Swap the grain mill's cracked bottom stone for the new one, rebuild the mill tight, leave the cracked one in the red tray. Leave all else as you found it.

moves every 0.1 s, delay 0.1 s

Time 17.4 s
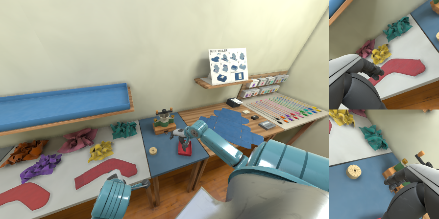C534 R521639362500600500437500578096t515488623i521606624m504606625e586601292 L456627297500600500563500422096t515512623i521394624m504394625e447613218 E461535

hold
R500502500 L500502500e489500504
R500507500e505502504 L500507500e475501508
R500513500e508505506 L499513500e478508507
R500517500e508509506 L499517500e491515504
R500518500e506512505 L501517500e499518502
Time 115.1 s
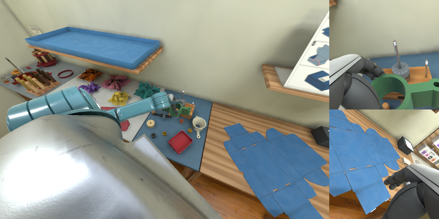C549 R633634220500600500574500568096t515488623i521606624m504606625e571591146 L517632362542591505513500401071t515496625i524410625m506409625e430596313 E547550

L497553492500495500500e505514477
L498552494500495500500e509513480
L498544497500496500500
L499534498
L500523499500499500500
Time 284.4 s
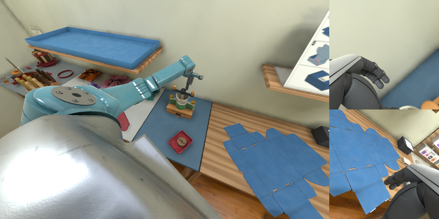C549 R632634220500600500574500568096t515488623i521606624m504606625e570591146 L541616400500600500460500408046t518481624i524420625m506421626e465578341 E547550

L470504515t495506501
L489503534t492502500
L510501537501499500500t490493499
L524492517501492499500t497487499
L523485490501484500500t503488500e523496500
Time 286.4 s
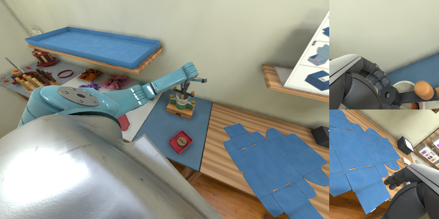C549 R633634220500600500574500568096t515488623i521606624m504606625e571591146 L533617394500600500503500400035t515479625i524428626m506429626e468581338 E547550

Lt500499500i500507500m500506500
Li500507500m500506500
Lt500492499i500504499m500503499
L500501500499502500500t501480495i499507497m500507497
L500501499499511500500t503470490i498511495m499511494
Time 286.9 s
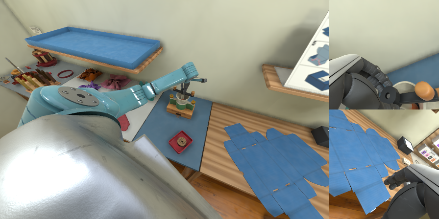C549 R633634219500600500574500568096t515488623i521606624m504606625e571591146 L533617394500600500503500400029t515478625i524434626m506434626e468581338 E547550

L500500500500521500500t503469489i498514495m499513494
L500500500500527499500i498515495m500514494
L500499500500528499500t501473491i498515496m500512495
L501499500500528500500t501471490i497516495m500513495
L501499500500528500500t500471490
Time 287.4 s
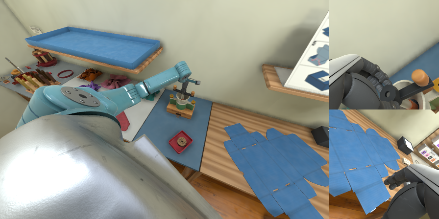C549 R633634219500600500574500568096t515488623i521606624m504606625e571591146 L533617394500600500463500407026t517475624i524433625m506434625e458579340 E547550

L501499500500528499500
L500499500500528499500t499471490
L501499500500528500500
L501499500500528500500
L501499499500528500500
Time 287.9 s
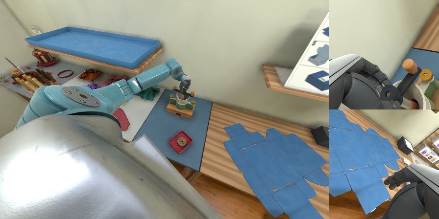C549 R633634219500600500574500568096t515488623i521606624m504606625e571591146 L533617395500600500423500436026t519475624i523433625m506435625e453575342 E547550

L501499499500528500500t496471489i499517495m500511495
L501499498500529500500
L501499498500528499500t493471490
L501499497500518499500
L501499497500508500500
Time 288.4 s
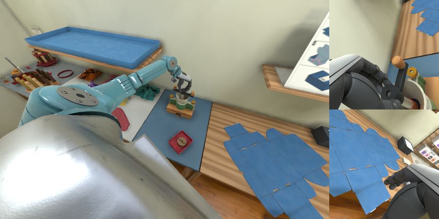C549 R633634219500600500574500568096t515488623i521606624m504606625e571591146 L533617395501600500402501478025t521474624i524432626m505437624e456572344 E547550

hold
L500499499500500500500t491472490m501509496
hold
hold
hold
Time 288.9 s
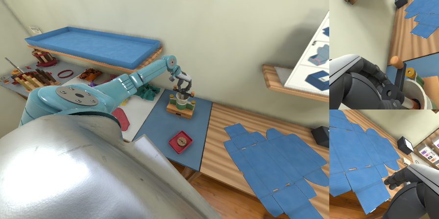C549 R633634219500600500574500568096t515488623i521606624m504606625e571591146 L533617395501600500402501479025t519474624i524432626m506437625e457572344 E547550

Lt490472489
Lt495478493i499514496m500507497
L501499496500501501500t497491498i500506499m500503499
L501499494t501500500i500499500m500499500
L501499494t501501500i500499500m500499500
Lt501501500i500498500m500498500
Lt500501500i500498500m500498500
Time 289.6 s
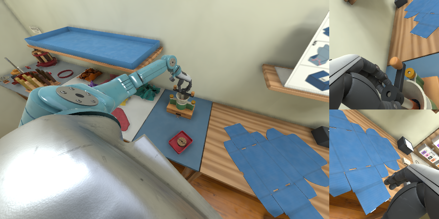C549 R633634219500600500574500568096t515488623i521606624m504606625e571591146 L533617395501600501402501479030t520477625i524430626m506434625e456572344 E547550

Lt500504499i500496499m501495499
L500494498500499501500t498510499i500491499m501489499
L499487498500496501500t497509500m501487500
L497481497500490501500t497505500m500492500
L495478495500486500500m500498500
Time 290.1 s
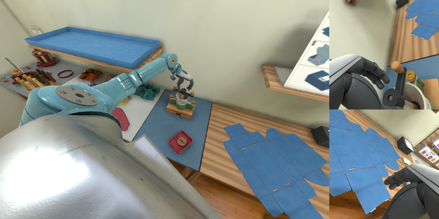C549 R633634219500600500574500568096t515488623i521606624m504606625e571591146 L533612393500600500404500473051t517486624i524421625m507420625e454571345 E547550

L493476492500483500500t498500500
L492476489500482500500
L490479486500482500500
L489480485499483500500
L488482483499483500500
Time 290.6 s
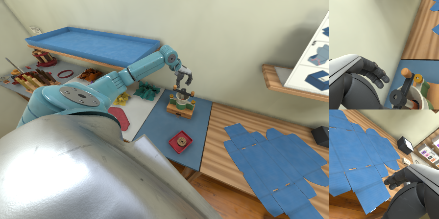C549 R633634220500600500574500568096t515488623i521606624m504606625e571591146 L528600387500600501417500445051t515486624i524420625m507420625e445568344 E547550

L487484482500482500500
L486487480500482500500
L485487480500482500500
L485489480499483500500
L485490480499483500500
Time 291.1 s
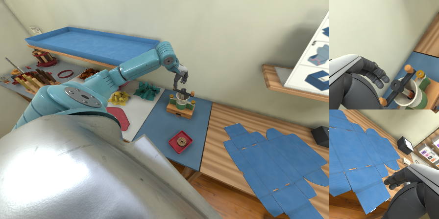C549 R633634220500600500574500568096t515488623i521606624m504606625e571591146 L521593377500600501438500421051t515486624i524420625m507420625e437566343 E547550

L485491480500483500500
L486493480500484500500
L488495483499488500500
L491496487499493500500
L494498492
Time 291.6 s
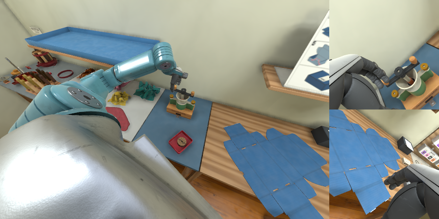C549 R633634220500600500574500568096t515488623i521606624m504606625e571591146 L514589368500600500459501409051t515486624i524420625m507420625e434565343 E547550

L498499497500499501500
hold
hold
hold
hold
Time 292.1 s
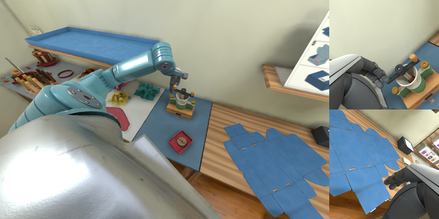C549 R633634220500600500574500568096t515488623i521606624m504606625e571591146 L514589367500600500460500408051t515486624i524420625m507420625e434565343 E547550

hold
hold
hold
hold
hold
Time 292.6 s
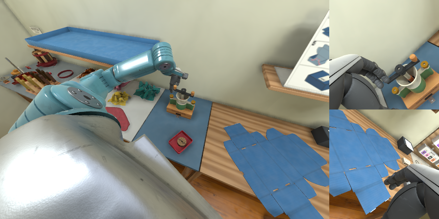C549 R633634220500600500574500568096t515488623i521606624m504606625e571591146 L514589367500600500460500408051t515486624i524420625m507420625e435565343 E547550

hold
hold
hold
hold
hold
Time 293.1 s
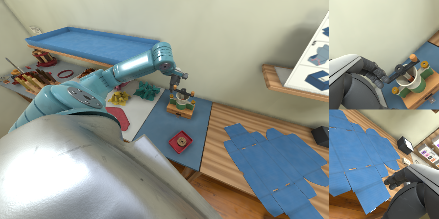C549 R633634220500600500574500568096t515488623i521606624m504606625e571591146 L514589367500600500460500408051t515486624i524420625m507420625e435565343 E547550

done
